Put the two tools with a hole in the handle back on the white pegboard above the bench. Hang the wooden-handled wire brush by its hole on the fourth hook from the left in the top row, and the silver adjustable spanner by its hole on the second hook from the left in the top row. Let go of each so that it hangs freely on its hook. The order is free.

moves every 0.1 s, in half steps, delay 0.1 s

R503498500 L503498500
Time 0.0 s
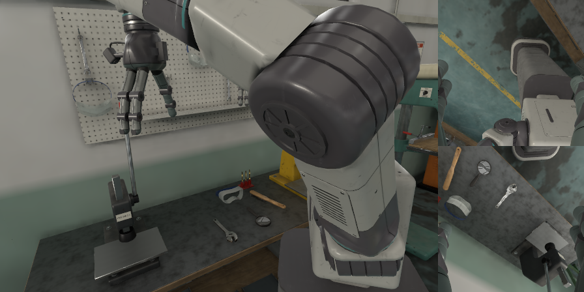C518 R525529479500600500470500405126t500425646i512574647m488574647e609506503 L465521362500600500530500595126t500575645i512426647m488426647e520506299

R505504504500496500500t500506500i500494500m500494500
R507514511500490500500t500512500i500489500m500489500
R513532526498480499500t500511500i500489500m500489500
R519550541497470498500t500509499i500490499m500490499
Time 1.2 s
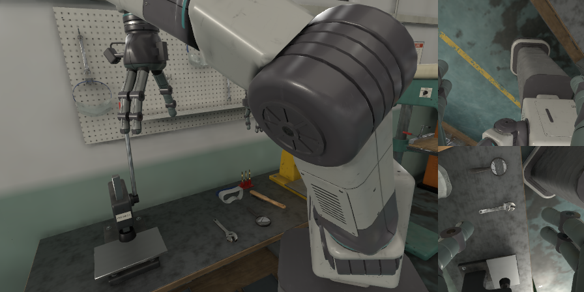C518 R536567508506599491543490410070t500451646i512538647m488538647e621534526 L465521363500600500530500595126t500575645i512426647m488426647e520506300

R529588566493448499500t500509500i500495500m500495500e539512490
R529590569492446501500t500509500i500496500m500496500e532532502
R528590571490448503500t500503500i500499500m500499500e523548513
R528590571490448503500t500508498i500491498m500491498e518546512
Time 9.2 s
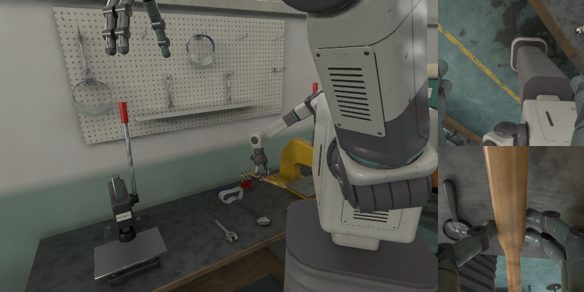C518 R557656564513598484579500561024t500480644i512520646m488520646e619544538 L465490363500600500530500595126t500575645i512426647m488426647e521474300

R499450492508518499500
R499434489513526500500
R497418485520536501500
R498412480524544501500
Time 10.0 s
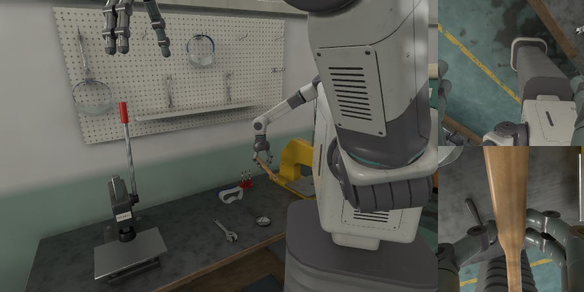C518 R556630559509600502598491520024t500480644i512520646m488520646e626520533 L465489362500600500530500595126t500575645i512426647m488426647e521474300

R495412481524550509500
R496412479524550511500
R496414479523548513500
R496412479523548516500
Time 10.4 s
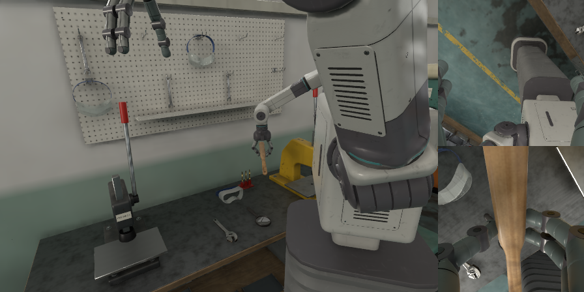C518 R555613556506598518599497484024t500480644i512520646m488520646e629507526 L465489363500600500530500595126t500575645i512426647m488426647e521474300

R498414480522548517500
R498416480521548519500
R495416481521546519500
R495414481521546522500e526474464
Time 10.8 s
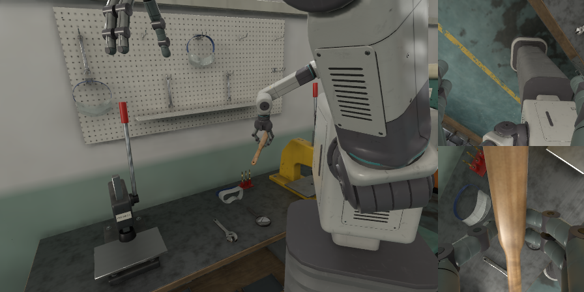C518 R553593552502594534584516449024t500480644i512520646m488520646e634493514 L465489362500600500530500595126t500575645i512426647m488426647e521474300

R498416480520544523500e534494473
R496414482520544526500e537506479
R497418485520542526500e533518490
R494418488520542529500e530528501
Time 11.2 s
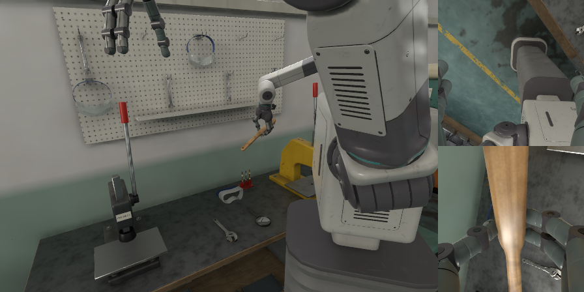C518 R552578550499589546563536431024t500480644i512520646m488520646e639492510 L465489363500600500530500595126t500575645i512426647m488426647e521474300

R489414494521542532500e518516499
R486418502518542532500
R484420508518540532500e498494496
R480418509518538535500e497512510
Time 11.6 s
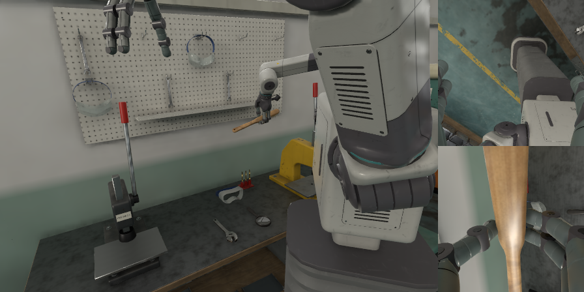C518 R550561549496581558531556423024t500480644i512520646m488520646e644495509 L465489363500600500530500595126t500575645i512426647m488426647e521474300

R479418511517538536500e494510513
R480418515514536537500e489496507
R480414515511538537500
R479414514507538539500
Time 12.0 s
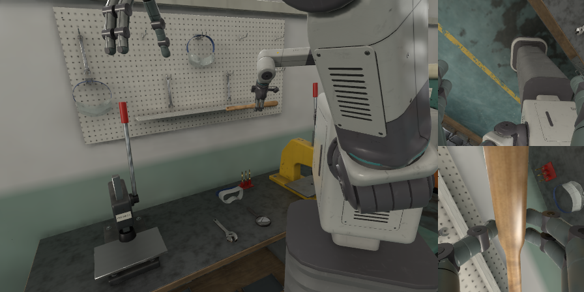C518 R545544552494573569493568427024t500480644i512520646m488520646e643496511 L465489362500600500530500595126t500575645i512426647m488426647e521474300

R479414514505538539500
R479412514502536540500
R479410514499536540500
R480410515496538540500
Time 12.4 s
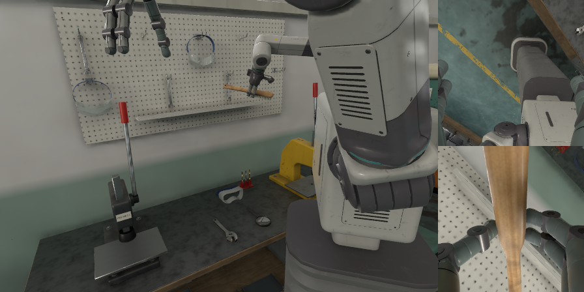C518 R540527556494569573455563437024t500480644i512520646m488520646e638492511 L465489363500600500530500595126t500575645i512426647m488426647e521474300

R480410515496538540500
R480412515498538542500
R479412514499536540500e463484504
R479410514499536540500e459486506
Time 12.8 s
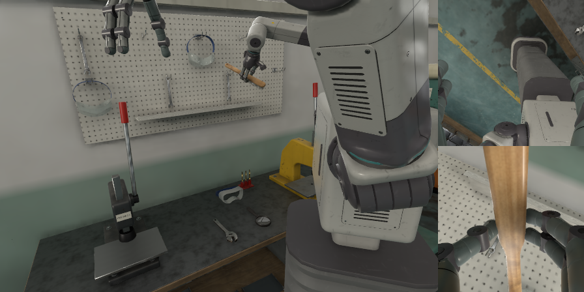C518 R535506560494569572420540455024t500480644i512520646m488520646e629485510 L465489363500600500530500595126t500575645i512426647m488426647e521474300

R480412515496538540500
R480412515496538540500
R480418512499534537500e455480495
R484430510499528530500e459490503
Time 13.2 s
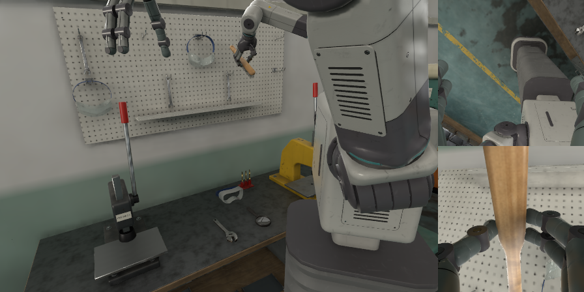C518 R530489564494569572403514478024t500480644i512520646m488520646e620480509 L465489363500600500530500595126t500575645i512426647m488426647e521474300

R491452508498520522500
R495466503502512514500
R500482500502506507500
Rt500527487m500477491
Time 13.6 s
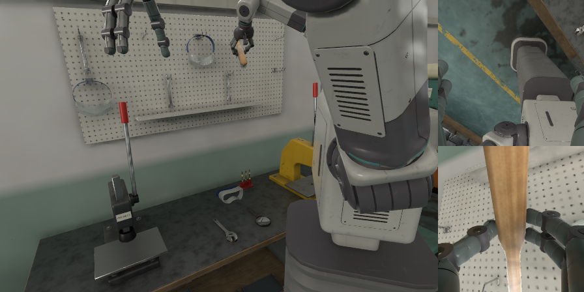C518 R527480566494569572400500491024t500480644i512520646m488520646e615479508 L465489363500600500530500595126t500575645i512426647m488426647e521474300

R504496495
hold
R502496497
R509494502500498500500
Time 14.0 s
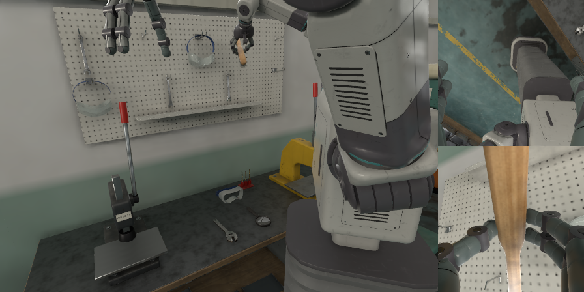C518 R528480566494568573400499492024t500480644i512520646m488520646e615479508 L465489362500600500530500595126t500575645i512426647m488426647e521474300

R518490509498494499500
R532484520497492500500
R545478530496488499500
R557474540494484498500
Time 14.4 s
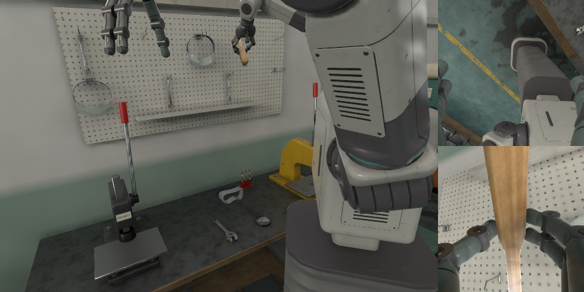C518 R532478569491570571401499487024t500480644i512520646m488520646e619481510 L465490362500600500530500595126t500575645i512426647m488426647e521474300

R564472545494482498500
R567472548494482498500
R565470547494482498500
R564470548494482498500
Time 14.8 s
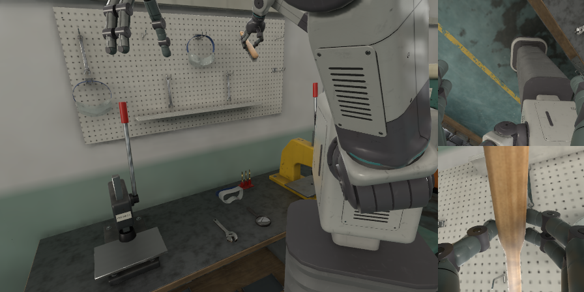C518 R544473579483573566403500475024t500480644i512520646m488520646e625486513 L465489363500600500530500595126t500575645i512426647m488426647e521474300

R564470548494482498500
R564470545494484498500
R563470542494484498500
R559472539496484499500
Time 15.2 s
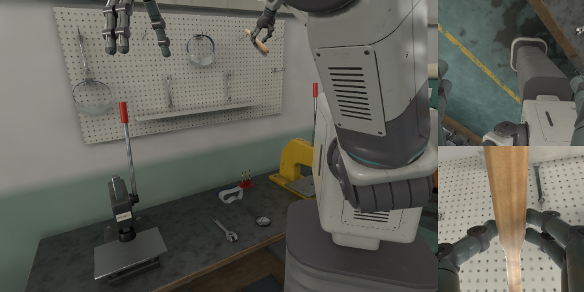C518 R555468589476576561407500464024t500480644i512520646m488520646e625488514 L465489363500600500530500595126t500575645i512426647m488426647e521474300

R551474533496486499500
R535480523498490499500
R523486513498494499500
R510492503
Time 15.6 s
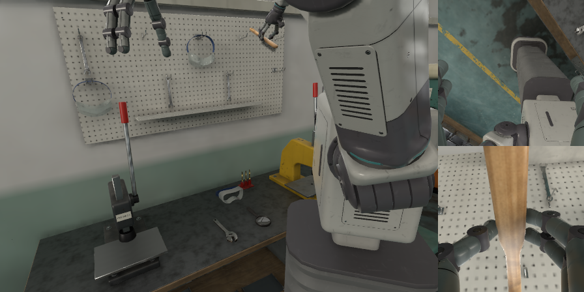C518 R565464597471578555411499454024t500480644i512520646m488520646e622487515 L465489363500600500530500595126t500575645i512426647m488426647e521474300

R505494497
hold
hold
hold
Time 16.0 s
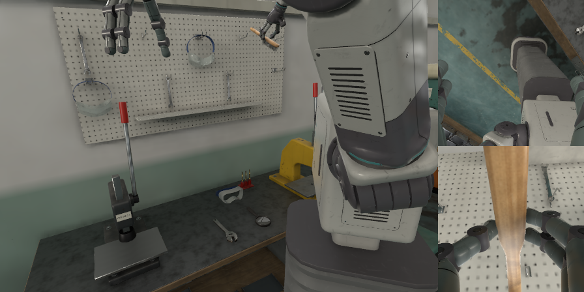C518 R567464598471579554412499453024t500480644i512520646m488520646e621487515 L465489363500600500530500595126t500575645i512426647m488426647e521474300

hold
hold
R502496494
hold
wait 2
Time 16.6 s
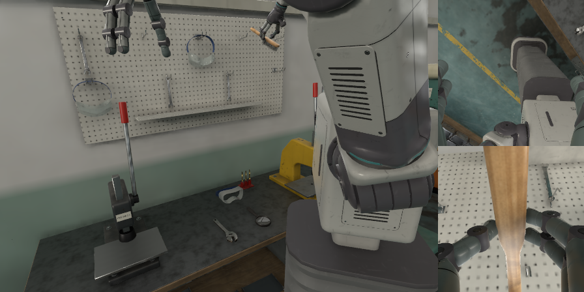C518 R567464597471579554411499453024t500480644i512520646m488520646e621487515 L465489363500600500530500595126t500575645i512426647m488426647e521474300

R498496493
R492496491
R484498488
R478500485
R477502484
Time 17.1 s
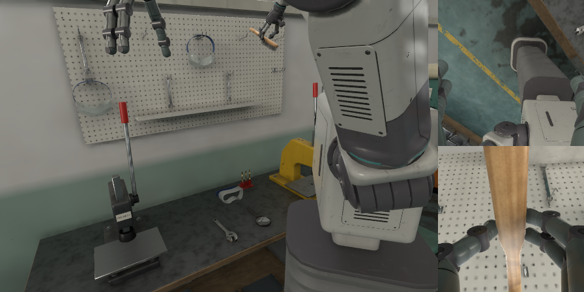C518 R565464597471579554411499454024t500480644i512520646m488520646e621487515 L465489363500600500530500595126t500575645i512426647m488426647e521474300

R478504485
R483504489
R489506494
R497506498
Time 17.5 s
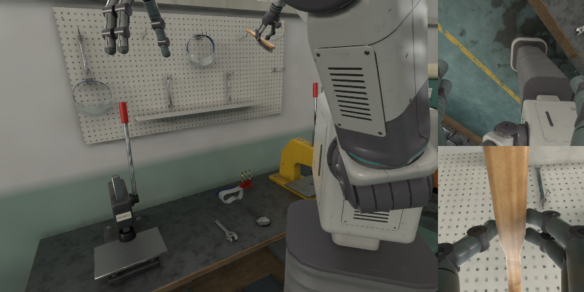C518 R559466595471579554411499454024t500480644i512520646m488520646e621487515 L465489363500600500530500595126t500575645i512426647m488426647e521474300

R501506498
R502504497
R504502495
R502502494e504510508
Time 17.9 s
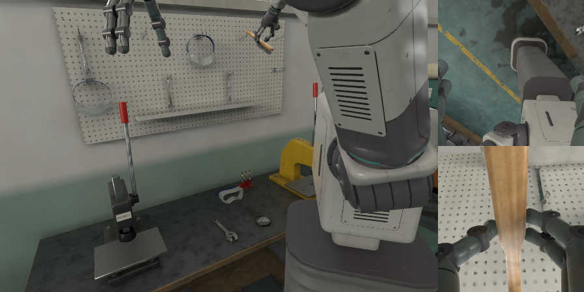C518 R559468595471579554411499454024t500480644i512520646m488520646e622488516 L465489363500600500530500595126t500575645i512426647m488426647e521474300

R502502494
R501502496
R501502498
R500504500
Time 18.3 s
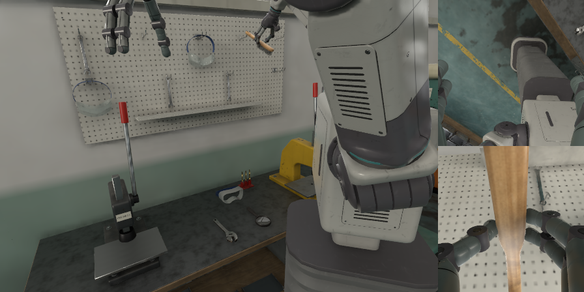C518 R559469595471579554411499454024t500480644i512520646m488520646e623490517 L465489363500600500530500595126t500575645i512426647m488426647e521474300

R500506500
R501504498
R502500497
hold
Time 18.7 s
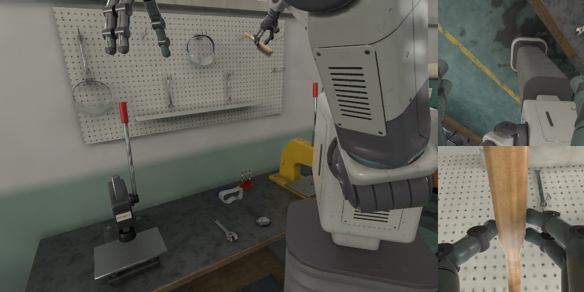C518 R558471596471579554411499453024t500480644i512520646m488520646e623491518 L465489363500600500530500595126t500575645i512426647m488426647e521474300

R501496496
hold
hold
R502502497504500501500
R502510501509500502500
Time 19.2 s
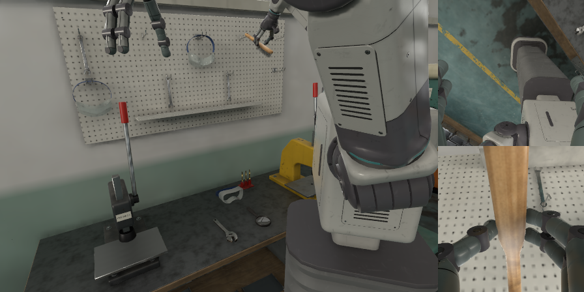C518 R558471596471579555411499454024t500480644i512520646m488520646e623491518 L465489363500600500530500595126t500575645i512426647m488426647e521474300

R499520507513500506500
R496526512520500511500
R494528513523500513500
R494528513523500513500
